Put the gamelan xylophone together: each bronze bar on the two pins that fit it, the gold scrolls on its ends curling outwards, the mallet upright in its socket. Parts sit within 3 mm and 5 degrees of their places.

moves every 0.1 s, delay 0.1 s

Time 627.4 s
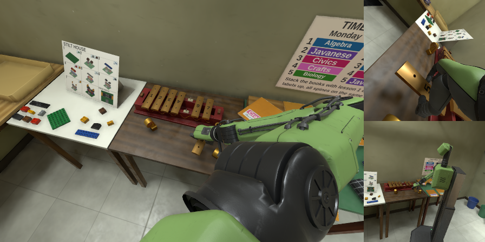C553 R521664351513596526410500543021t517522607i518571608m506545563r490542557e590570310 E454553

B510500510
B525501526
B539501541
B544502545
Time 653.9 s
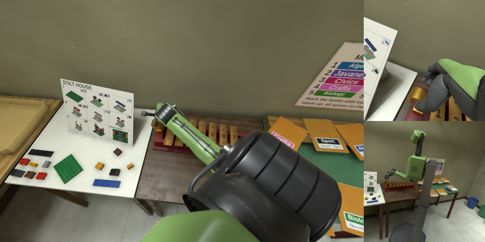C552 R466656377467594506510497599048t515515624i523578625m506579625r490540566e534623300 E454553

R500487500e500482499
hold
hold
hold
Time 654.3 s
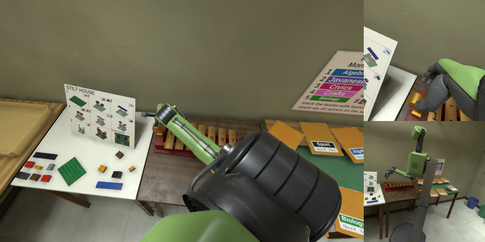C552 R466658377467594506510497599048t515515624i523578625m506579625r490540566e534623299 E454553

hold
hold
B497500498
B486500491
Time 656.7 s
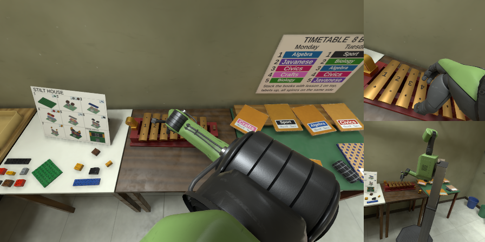C552 R484658366479598504515499599060t515510624i523584625m506584625r490540566e550620295 E454553

R542501474497504491500
R542500474497504491500
R542500474497504490500
R541501474497504490500
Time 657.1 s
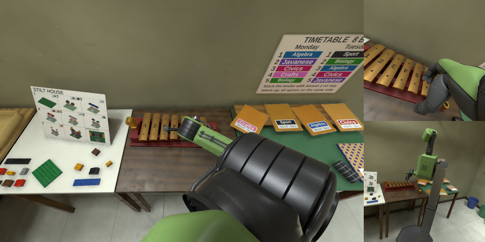C552 R502658355492600501521501598060t515509624i523584625m506584625r490540566e566614292 E454553

R541501473497504490500
R541500473497504490500
R540500474497504490500
R540500474497504490500
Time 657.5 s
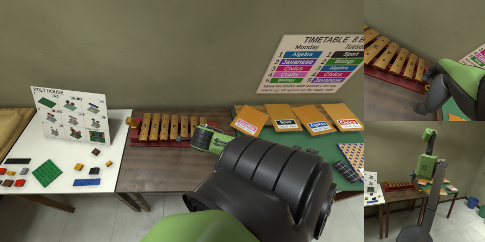C552 R521658344506600497527501596060t515509624i523584625m506584625r490540566e580603291 E454553

R541499473497504489500
R540499473497504489500
R538500475497504490500
R532500479497504492500
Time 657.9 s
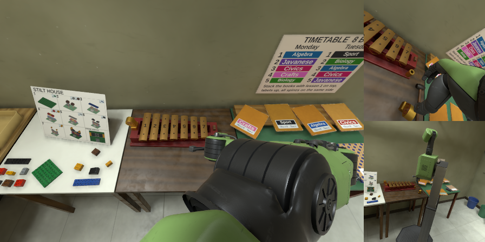C552 R539658332521598492533501595060t515509624i523584625m506584625r490540566e590591291 E454553

R523499484498503494500
R512499492499501496500
hold
hold
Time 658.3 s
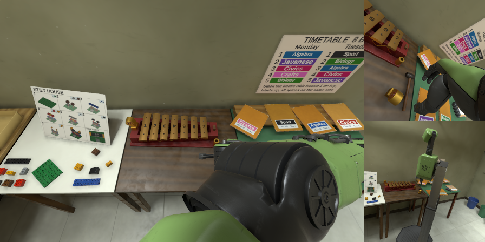C552 R549657326529595489536500593060t515509624i523584625m506584625r490540566e594584291 E454553

hold
R500500499
R500501499
R499505500500500500500e500505499
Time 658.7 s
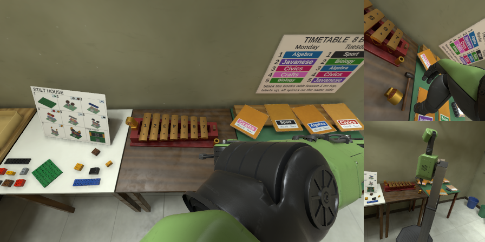C552 R550657325529595489536500593060t515509624i523584625m506584625r490540566e594584291 E454553

R499512500e500513500
R500520500e500520499
R500526500e500525498
R499527499e499526497
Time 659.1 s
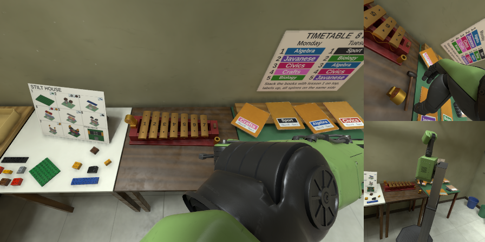C552 R550658326529595488536500593060t515509624i523584625m506584625r490540566e594583291 E454553

R499526499e499525497
R499524499e500524499
R500521499e500522500
R500515499e501517503
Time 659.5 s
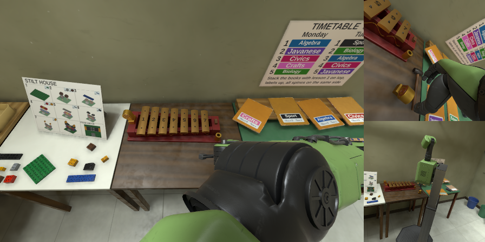C552 R550659326529595488536501593060t515509624i523584625m506584625r490540566e594584290 E454553

R500507500
hold
hold
hold
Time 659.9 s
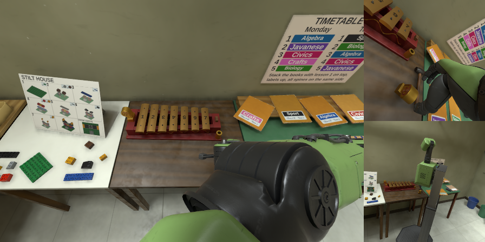C552 R550657326529595489536500593060t515509624i523584625m506584625r490540566e594584291 E454553

hold
R498501500500502500500
R497501500500503500500
R498501500
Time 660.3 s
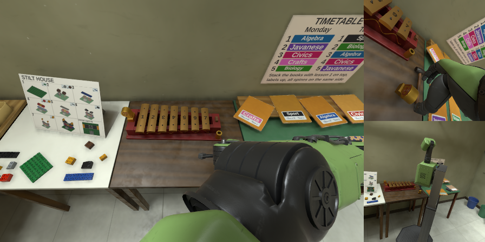C552 R549658326529595488538500593060t515509624i523584625m506584625r490540566e594585290 E454553

hold
hold
hold
R500505500e501504501
R500513500e501513501
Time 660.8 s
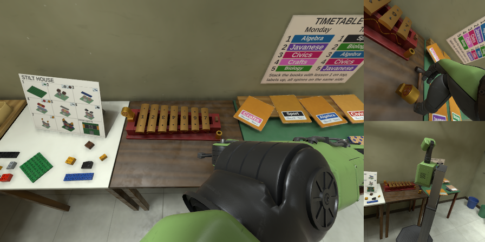C552 R549658326529595488539500592060t515509624i523584625m506584625r490540566e593586289 E454553

R500521500e500520500
R500524500e500523499
R499523500e500523499
R499517499e500518501
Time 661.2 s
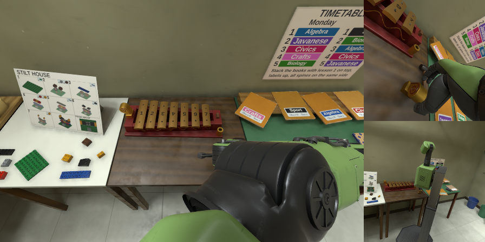C552 R549658326529595488539500592060t515509624i523584625m506584625r490540566e593585289 E454553

R499508499e500509501
hold
hold
hold
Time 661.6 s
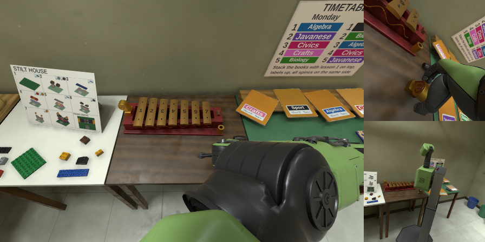C552 R549658326529595488539500592060t515509624i523584625m506584625r490540566e593586290 E454553

hold
Rt500506500i500495500m500495500
hold
Rt500506500m500495500
Rt500504500i500495500m500495500
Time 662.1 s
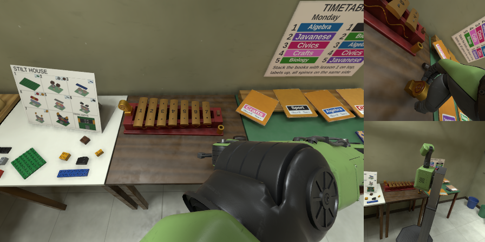C552 R549658326529595488539500592051t515514624i523580625m506580625r490540566e593586290 E454553

Rt500504500i500495500m500495500
Rt500504500i500495500m500495500
Rt500504500i500495500m500495500
Rt500499500i501500500m500495500
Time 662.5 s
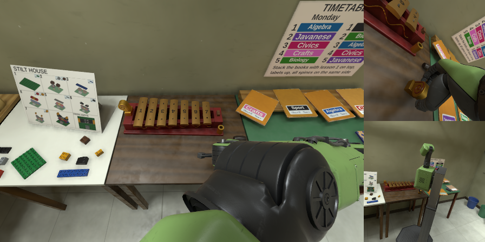C552 R549658326529595488539500592043t515518625i523575626m506575625r490540566e593586290 E454553

Rt500506499i500497499m500497499
Rt502524494i499489497m500490496r500500498
Rt504541486i498480495m499483493r500500497
Rt505545482i498477494m499479492
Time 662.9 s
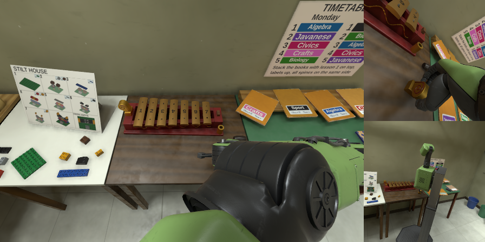C552 R549658326529595488539500592039t515519624i524574625m506572625r490540565e593586290 E454553

Rt505545482i498476494m499478492r500500497
Ri498476493m500478491r500500497
Ri497475493
R500501500r500501497
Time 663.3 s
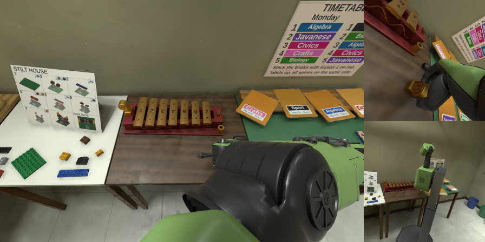C552 R549658326529595488539500592038t515521624i524573625m507573625r490540561e593586290 E454553

R500501500
R500499500
R500494500t505544481r500501498e500493500
R500486500e500484500
R500478500e500478501
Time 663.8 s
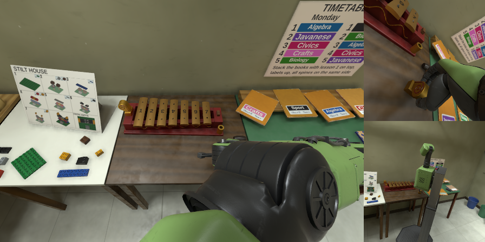C553 R549657326529595488539500592037t515520624i524573625m507572625r490541558e593586290 E454553

R500472500r500501499e501474503
R500472500e501474503
R500474500e501475502
R501476500e500476501
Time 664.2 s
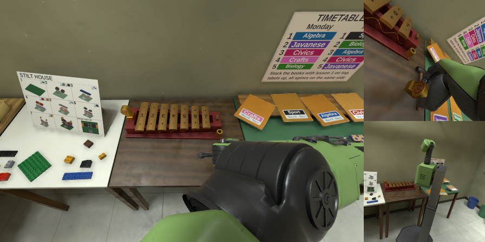C552 R549656326529595489538499592037t515521624i524573625m507573625r490543556e593586290 E454553

R501477500e500477501
R500480501e500479499
R500485501e499483497
R500492500
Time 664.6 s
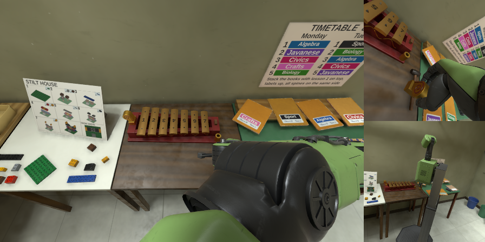C552 R549657326529595488538499592037t515521624i524573625m507573625r490543556e593586290 E454553

hold
hold
R498502503500495502500
R496506507499490503500
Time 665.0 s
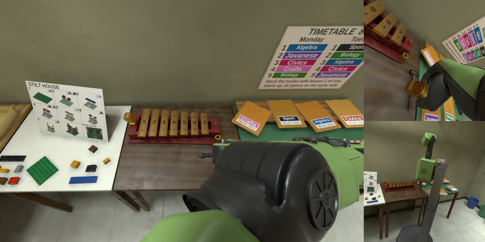C552 R549658326529595488539500592037t515521624i524573625m507573625r490543556e593586290 E454553

R495509510498486504500
R494510512498484505500
R494511512498483506500
R493511513497483506500
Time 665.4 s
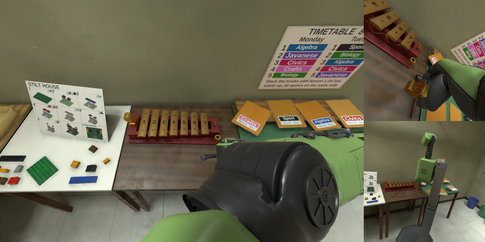C552 R547661330526596491521504598037t515521624i524573625m507573625r490543556e595580295 E454553

R493510513497482506500
R493509513497482506500
R493509513496483506500
R493509514496483506500
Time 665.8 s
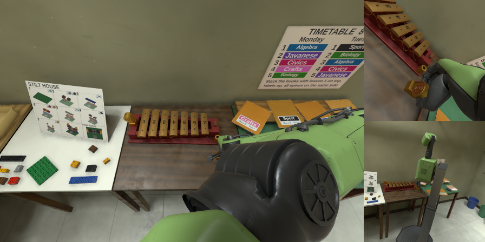C552 R544666335519598492494509599037t515521624i524573625m507573625r490543556e594571304 E454553

R494508514496482505500
R494507514495482505500
R494505514495483506500t506544482m498477491
R494504514495483506500
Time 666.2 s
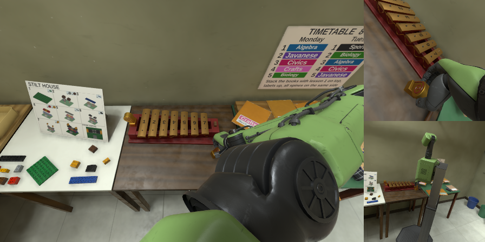C552 R541670341514599490468514594037t515521624i524573625m507573625r490543556e591563313 E454553

R495503514495483506500
R496501514495483506500
R497499513495483506500
R499497512495483506500
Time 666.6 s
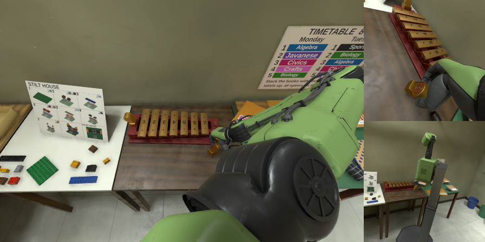C552 R539671347509599485444517581037t516521624i523574625m505572625r490543556e586558321 E454553

R500495513496483506500
R501492513496483507500
R502490513497483507500
R504488514498483506500
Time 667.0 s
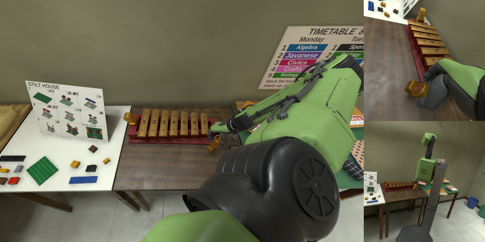C552 R539669353504598481424516563037t516521624i523574625m505572625r490543556e583554325 E454553

R507486516500482505500
R509484519502482505500
R510483522505483504500
R510483524507484503500
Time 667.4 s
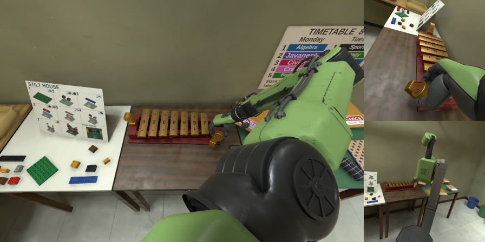C552 R542664360501598481409509541037t516520624i523574625m505572625r490543556e580552328 E454553

R508485525510485502500
R505488525513487502500
R503491524515489502500t504544481m500478491
R502494522516490501500
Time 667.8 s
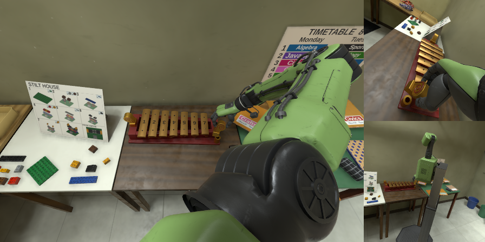C552 R545657371500600496402501520037t516520624i523574625m505572625r490543556e579551329 E454553

R502497520516492500500
R502499518516494499500
R502501515514495499500
R502502511511497499500
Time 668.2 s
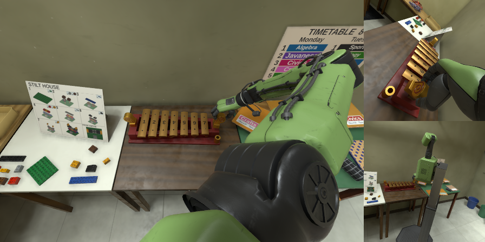C552 R546656381499598519400498508037t516521624i523573625m506572625r490543556e581554327 E454553

R501501505506499499500
R500500501
hold
hold
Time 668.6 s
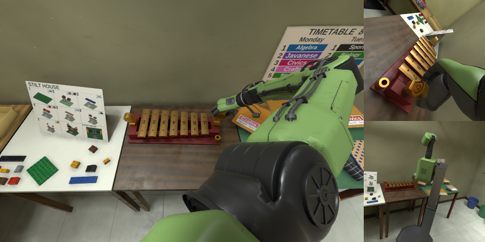C552 R547656384500596529400498505037t516521624i523573625m506572625r490543556e582555326 E454553

hold
hold
R500499500500498500500
R499498500501497500500
hold
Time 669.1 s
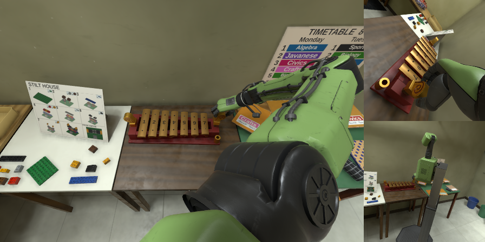C552 R547656384499596529400498503037t516521624i523573625m506572625r490543556e582555326 E454553

R500500500500499500500
R500500500t503544482
hold
hold
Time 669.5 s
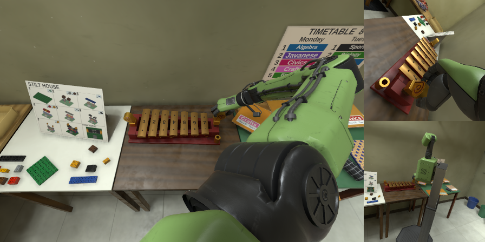C552 R547656384499596529400498502037t515521624i523573625m506572625r490543556e582555326 E454553

hold
hold
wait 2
R499502500
R499509500e500509500
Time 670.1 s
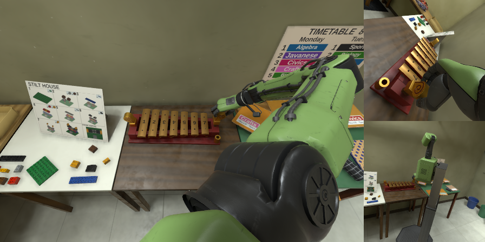C552 R547655384499596529400498502037t514521624i523573625m506572625r490543556e582555326 E454553

R500517500e500517500
R500522500e500522500
R500522501e500522500
R499517500t507544482i498477493e500517500
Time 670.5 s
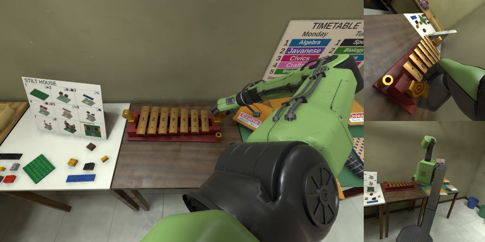C552 R546655385499595530400498502037t513520624i523573625m506572625r490543556e582554327 E454553

R500511499
hold
hold
hold
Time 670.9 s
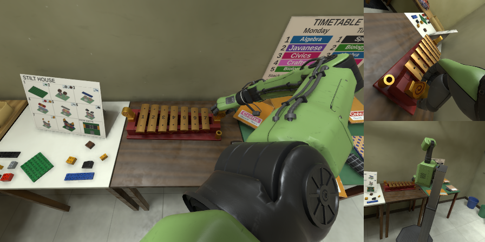C552 R546654386499595530400498501038t513519624i523572625m506571624r490543556e582555328 E454553

hold
R502509500
R502511500
R502511500
hold
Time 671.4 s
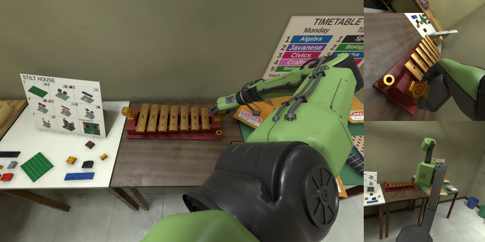C552 R546653386498595530400498501038t512518624i523571624m506571624r490543556e582555329 E454553

hold
hold
R503506500
R503502500e501494498
R503500500e501493499
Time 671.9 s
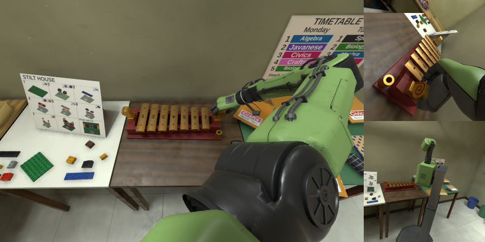C552 R546654386498595530400498501038t512518624i523571624m506571624r490543556e582555329 E454553

hold
hold
R501501500
hold
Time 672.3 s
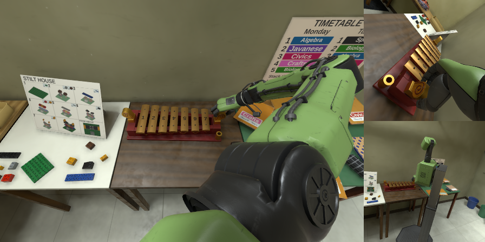C552 R546655384498596529400498501038t513519624i524571625m506571624r490543556e582555326 E454553

hold
Rt504532491i498485497m499486496
Rt501508499i500496499m500496499
Rt500499500i500501500m500501500
Rt500498500i500502500m500502500
Rt500497500i500503500m500503500
Rt500494499i500505500m500505500r500500501
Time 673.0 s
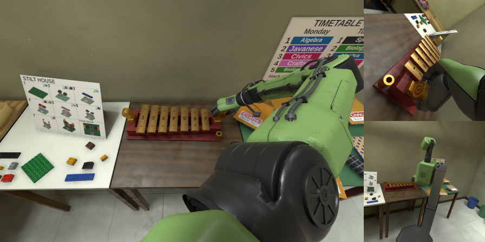C552 R546655384498596529400498501042t513516624i524574625m506573625r490543556e582555326 E454553

Rt501491500i500512500m500512500r500498505
Rt502494500i500511500m500512500r500497506
Rt502498500i500505500m500505500r500498507
Rt501501500i500499500r500499505
